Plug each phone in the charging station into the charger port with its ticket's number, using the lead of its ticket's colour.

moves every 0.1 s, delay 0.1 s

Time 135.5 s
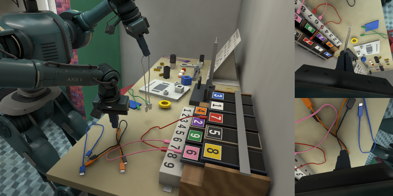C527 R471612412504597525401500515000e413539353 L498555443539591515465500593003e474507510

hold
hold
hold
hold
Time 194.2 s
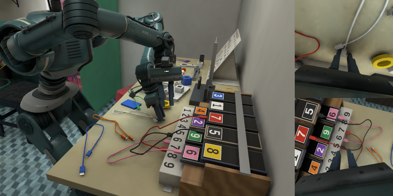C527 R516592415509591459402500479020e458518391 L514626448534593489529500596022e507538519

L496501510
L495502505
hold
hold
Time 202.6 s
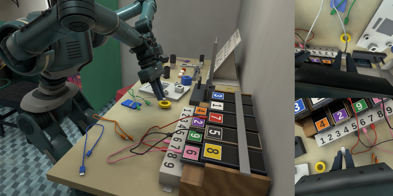C527 R514594435538590479451500413011e456514391 L512589478535592482546500589015e499519562

R532486489500488500500e499504494 L505516472499494499500
R534494489500489500500 L506521475499493499500
R535501490 L507523478499493499500
R533506490500498499500 L508525480499494498500
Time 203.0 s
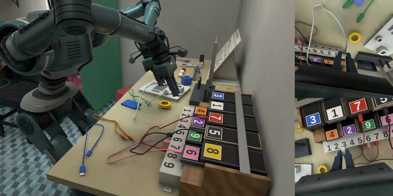C527 R528589430540590485466500406011e455515388 L515596466538591485537500593015e503520546

R530509491 L509526482
R527510491 L509527484499498499500
R522510494 L510527486500499500500
R517508496 L511526487e503515484
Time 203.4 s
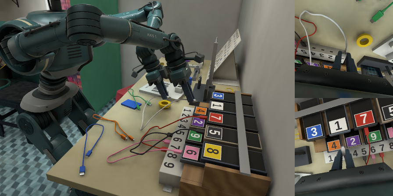C527 R541592426541590486467500406011e460523391 L518608458540591486532500595015e506527535

R512505497e505505508 L511523489e503512486
R509503497 L510519492
R507502497 L509514494
R504502499 L508511496
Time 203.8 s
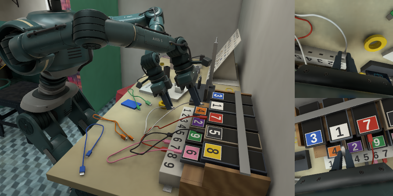C527 R546595424541590485467500406011e462526394 L523617453540591487532500595015e507533529

R502500499 L507507497
L506505498
R500500500 L505503498
L504501498
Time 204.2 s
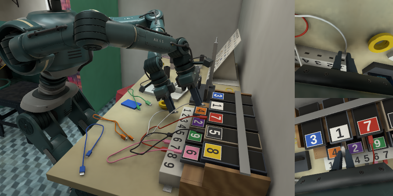C527 R547595424541590486467500406011e463526394 L526620452540591486532500595015e508536527

hold
hold
hold
R504499499500500501500 L504499501
R508499497 L507499501500500501500
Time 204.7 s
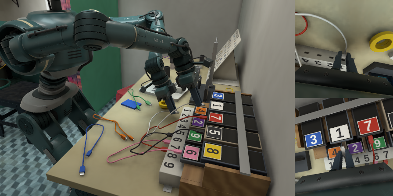C527 R547595424541590486467500406011e463527394 L527620452540591486532500595015e508536527

R508500496 L508500500
R506502497 L507502498
R505502499 L505502498
R505501499 L504502498
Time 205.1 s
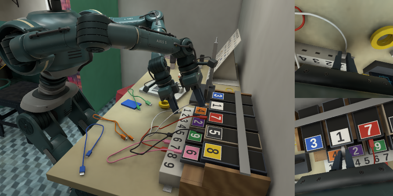C527 R550595423540590486467500406012e464528396 L530620452539591486532500595015e508537527

R506501498 L507500498
R509500497 L511500497
R510500496 L512500496
R511500496 L512500496
